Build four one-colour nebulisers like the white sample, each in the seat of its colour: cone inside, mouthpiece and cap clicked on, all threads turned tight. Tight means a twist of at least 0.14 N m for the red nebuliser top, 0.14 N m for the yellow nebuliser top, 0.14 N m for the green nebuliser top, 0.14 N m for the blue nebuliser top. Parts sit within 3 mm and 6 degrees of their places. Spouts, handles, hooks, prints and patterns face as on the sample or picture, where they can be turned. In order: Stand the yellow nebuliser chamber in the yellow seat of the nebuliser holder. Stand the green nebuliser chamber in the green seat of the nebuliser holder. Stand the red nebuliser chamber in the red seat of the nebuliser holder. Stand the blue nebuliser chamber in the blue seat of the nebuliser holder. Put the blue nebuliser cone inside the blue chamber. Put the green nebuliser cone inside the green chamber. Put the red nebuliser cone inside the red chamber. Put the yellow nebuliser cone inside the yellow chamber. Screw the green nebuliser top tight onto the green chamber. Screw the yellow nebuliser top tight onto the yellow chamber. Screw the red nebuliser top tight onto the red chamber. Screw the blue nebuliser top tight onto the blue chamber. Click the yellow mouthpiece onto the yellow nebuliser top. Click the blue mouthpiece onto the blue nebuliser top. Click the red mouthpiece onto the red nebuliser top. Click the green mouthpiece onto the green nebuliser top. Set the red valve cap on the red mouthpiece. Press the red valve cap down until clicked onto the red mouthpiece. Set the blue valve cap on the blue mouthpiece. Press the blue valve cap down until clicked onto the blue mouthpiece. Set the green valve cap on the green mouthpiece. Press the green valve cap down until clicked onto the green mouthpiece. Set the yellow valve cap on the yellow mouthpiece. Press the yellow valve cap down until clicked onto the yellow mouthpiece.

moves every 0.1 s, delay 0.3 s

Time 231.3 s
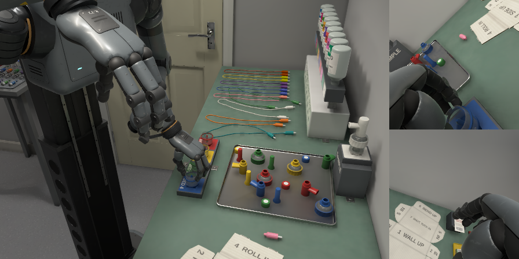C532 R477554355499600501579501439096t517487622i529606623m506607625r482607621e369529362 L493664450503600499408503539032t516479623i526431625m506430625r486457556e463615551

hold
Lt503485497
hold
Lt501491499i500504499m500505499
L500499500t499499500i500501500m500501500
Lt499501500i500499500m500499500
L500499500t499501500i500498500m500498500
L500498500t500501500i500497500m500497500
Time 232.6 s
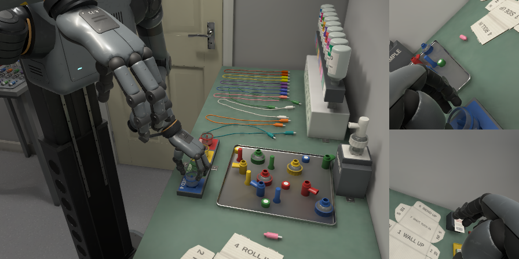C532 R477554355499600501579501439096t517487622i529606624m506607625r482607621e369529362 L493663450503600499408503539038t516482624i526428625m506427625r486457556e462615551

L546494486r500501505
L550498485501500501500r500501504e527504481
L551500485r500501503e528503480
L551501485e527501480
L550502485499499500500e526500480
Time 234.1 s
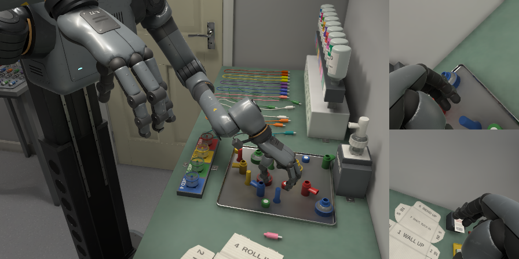C532 R477555355499600501579501439096t517487622i529606623m506607625r482607621e369529362 L554660434500600500408500538045t516484624i526422625m506422625r487460567e493615526

hold
L500508500500499500500t500498500i500503499m500503499
L500515500t500492500i499508499m500509499
L499515500t500495500i499506500m500506500
L499510500t501495499i500502500m500502499r500500499
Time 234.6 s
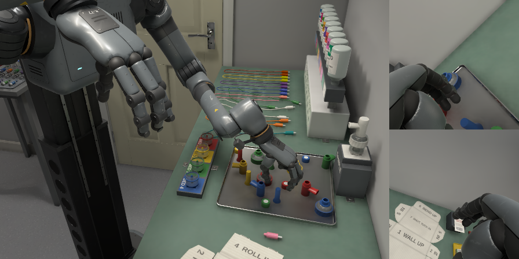C532 R477554355499600501579501439096t517487622i529606623m506607625r482607621e369529362 L555661434500600499407501538045t516484624i526422625m506422625r487460567e493615526

Lt501500500i500501500m500501500r500500501
L500501500t500497500i500505500m500505500r500500501
Li500504500m500504500r500500501
Lt500496500i500504500m500505500
Lt500496500i500502500
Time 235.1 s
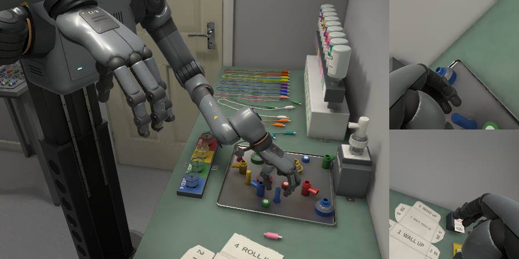C532 R477554355499600501579501439096t517487622i529606623m506607625r482607621e369529362 L555666434500600499407500537033t517478623i526428624m506428624r487460567e492615525

Li500502500r500500499
Lt500499500m500501500
Lt500496500i500504500m500504500
Li500504500m500504500
Lt500496500i500504500m500505500
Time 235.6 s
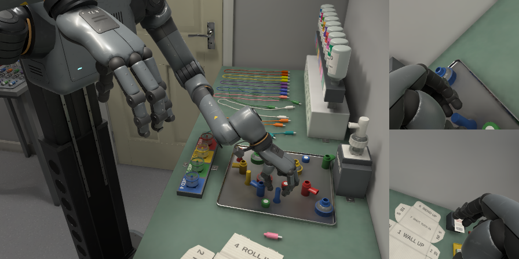C532 R477554355499600501579501439096t517487622i529606623m506607625r482607621e369529362 L555666434500600499407500537022t517473623i525434624m506434624r487460567e492615525

Lt500496500i500505500m500505500
Lt500496500i500505500m500505500
Lt500496500i500505500m500505500
Lt500496500i500505500m500505500
Lt500499500i500501500m500501500
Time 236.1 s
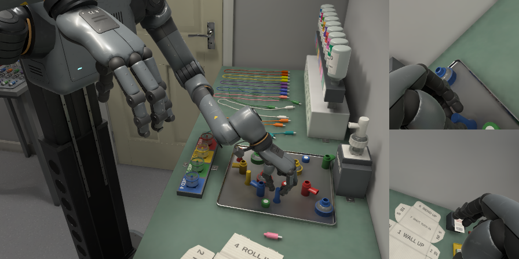C532 R477554355499600501579501439096t517487622i529606624m506607625r482607621e369529362 L555666434500600499407500537011t517468623i525439625m506441624r487460566e492615525

Lt500494498i500502499m500501499r500500499
Lt501490497i500504498m500503498r500500497
Lt501488496i500505498m500505497
Lr500500497
L500498500t501489497i499506498m500506498r500500497
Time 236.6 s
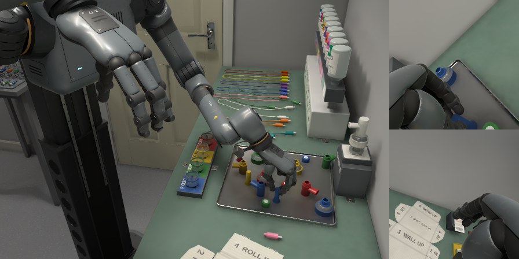C532 R477554355499600501579501439096t517487622i529606624m506607625r482607621e369529362 L555666434500600499407500537007t517466623i524442625m506443625r487460565e492615525

L500493500m500506498r500500497
L500484500r500500497
L498475501e506497504
L487469504r500499497
L474469508
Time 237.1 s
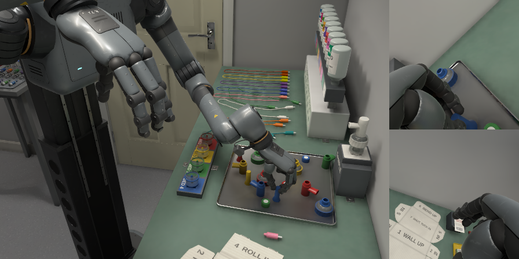C532 R477554355499600501579501439096t517487622i529606624m506607625r482607621e369529362 L555663434500600499407500537005t517465623i524442625m506444625r487460561e493615526

L463476512501500500500
L457484514r500499499
L454490514
L453494514e479502518
L454497514e480501519
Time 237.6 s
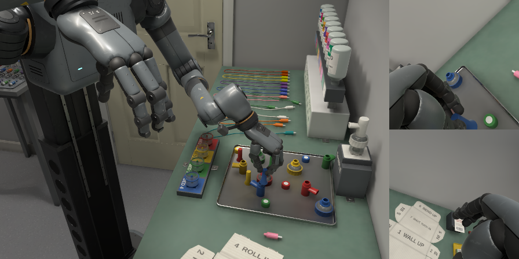C532 R477554355499600501579501439096t517487622i529606623m506607625r482607621e369529362 L542650437501600500407501537005t517465623i524442625m506444625r487459558e490615531

L454500514
L454502514
L453503514
L454504514
L456506514e481496517
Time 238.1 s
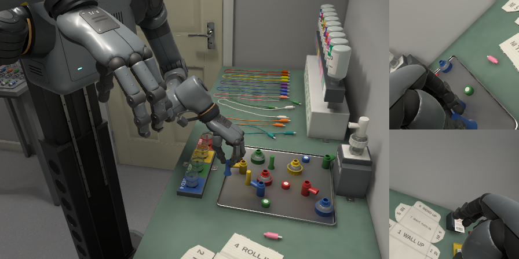C532 R477554355499600501579501439096t517487622i529606623m506607625r482607621e369529362 L517648444501600500407501537005t517465623i524442625m506444625r487458557e478617540

L465507511
L476507507
L488505504
L497502501
L500501500
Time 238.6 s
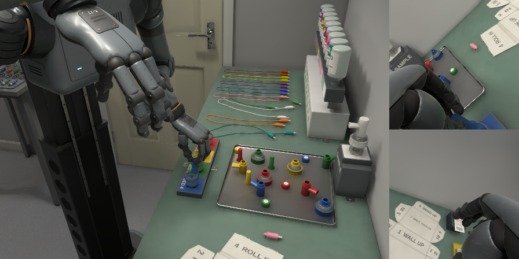C532 R476554355499600501579501439096t517487622i529606624m506607625r482607621e369529362 L494650450501600500407501537005t517465623i524442625m506444625r487458557e466616549

hold
L500501500
L500505500500500498500
L500509500499500496500
L500510500
L500509500
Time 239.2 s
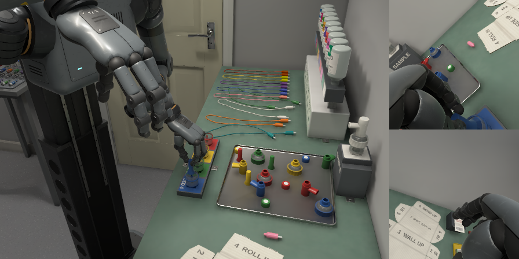C532 R477554355499600501579501439096t517487622i529606624m506607625r482607621e369529362 L493652451501600500407501537005t517465623i524442625m506444625r487458557e464615550

L500505500
hold
hold
L500500500
L500503500
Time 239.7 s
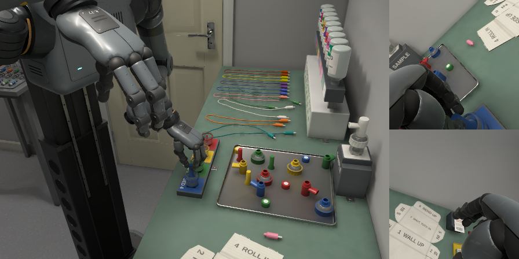C532 R477554355499600501579501439096t517487622i529606623m506607625r482607621e369529362 L493656451504600500407504537005t517465623i524442625m506444625r487458557e464615551

L500505500
L500505500
L500505500500500499500
L500506500
L499506500
L499506500
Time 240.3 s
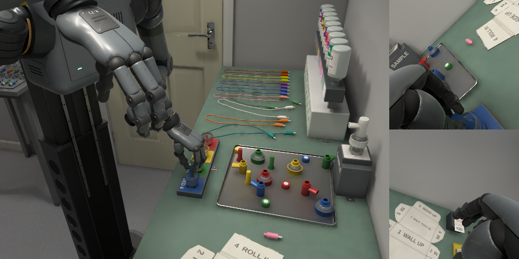C532 R477554355499600501579501439096t517487622i529606623m506607625r482607621e369529362 L493657450504600500407504537005t517465623i524442625m506444625r487458557e464615551

L500505500
L500504500
hold
L500500500
hold
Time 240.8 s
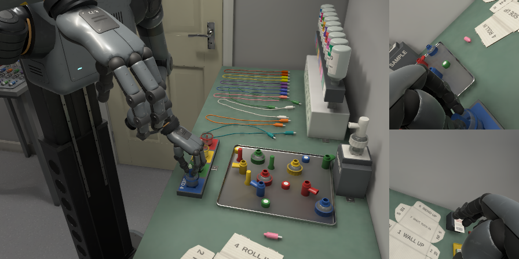C532 R477554355499600501579501439096t517487622i529606624m506607625r482607621e369529362 L492661450505600500407505537005t517465623i524442625m506444625r487458557e464615551

hold
hold
hold
hold
Lt501494498i500504499m500504498
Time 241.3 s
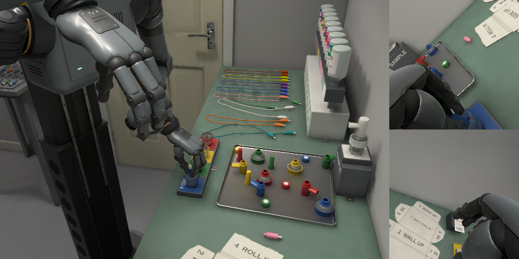C532 R477554355499600501579501439096t517487622i529606624m506607625r482607621e369529362 L492661450505600500407505537005t517465623i524442625m506444625r487458557e464615551

L500499501t500499500i500501500m500501500
L500498501t500501500i500499500m500499500
L500498500t500501500i500498500m500498500
L500498500t500502500i500498500m500498500
L501495499t500502500i500497500m500497500
L503486499500501500500t500506500i501494500m500492500r500501503
L509479497500502501500t500504500r500501505
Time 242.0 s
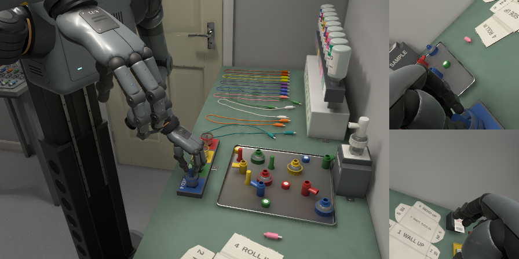C532 R477554355499600501579501439096t517487622i529606624m506607625r482607621e369529362 L492660450505600500407505537009t517467624i525441625m506442625r487458557e464615551

L525484491500503501500r500502506
L542493486500503501500r500501506
L551499486500503500500e528501487
L553502491500503500500r500500503e530498491
L553503498500503501500e527494497
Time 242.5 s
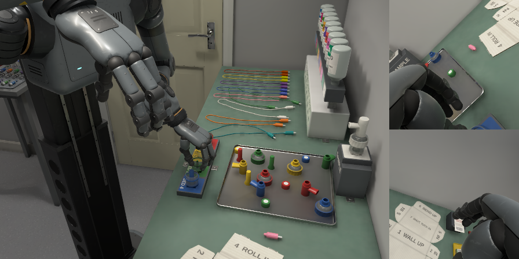C532 R476554355500600501579501439096t517487622i529606623m506607625r482607621e369529362 L503653447504600499409504541021t517472624i525434625m506434625r487460564e469616547

L552503505500503501500
L550504512500503500500
L548505519500503500500
L546506525500504500500
L543506530500504500500
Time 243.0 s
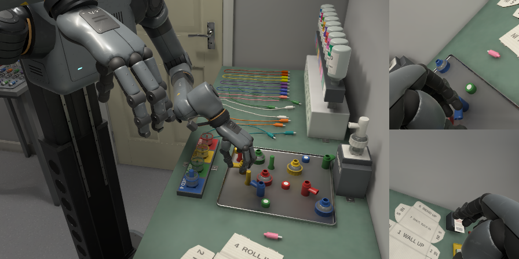C532 R477554355500600501579501439096t517487622i529606624m506607625r482607621e369529362 L532655448502600500411502546022t517472624i525434625m506434625r487460566e483612547

L539508536500503501500e511479524
L534508537500503501500e509478524
L525507531e505483519
L516507523500501500500
L508504513
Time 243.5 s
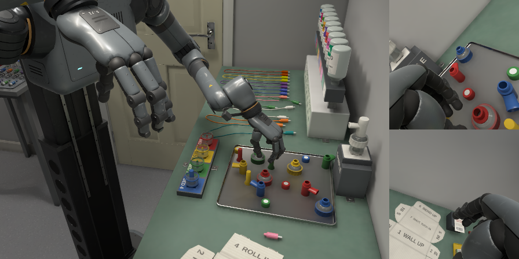C532 R477554355499600501579501439096t517487622i529606623m506607625r482607621e369529362 L554659466500600500415500552022t517472624i525434625m506434625r487460566e490602559

L502501504
hold
hold
hold
hold
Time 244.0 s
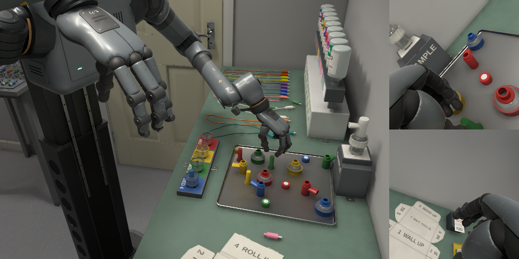C532 R477554355499600501579501439096t517487622i529606623m506607625r482607621e369529362 L558660473500600500415500553022t517472624i525434625m506434625r487460566e490599562

L500508500
L500515499
L500514500
L500509500
L500505500
hold
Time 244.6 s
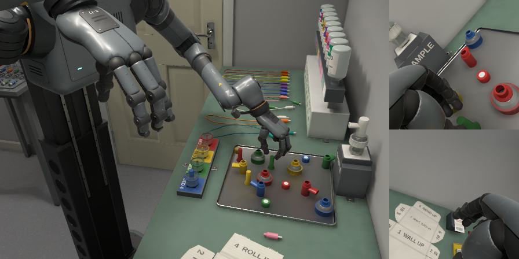C532 R477554355499600501579501439096t517487622i529606624m506607625r482607621e369529362 L558664472500600500415500553022t517472624i525434625m506434625r487460566e489601561

hold
hold
Lt500494500i499506500m500506500
L500500500500501500500
Li499506500m500506500
Lt500495500i499506500m500506500
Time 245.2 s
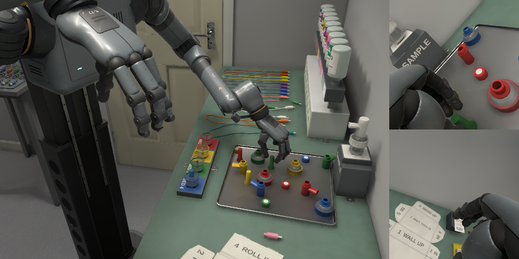C532 R477554355499600501579501439096t517487622i529606623m506607625r482607621e369529362 L558666472500600500415500553020t517471624i525435625m506435625r487460566e489601560

Lt500495500i499506500m500506500
Lt500500499i500503500m500506500
Lt501496499i500503499m500502499
Lt501491497i500504498m500503498r500500498
Lt501486496i500505498m500503497r500500497
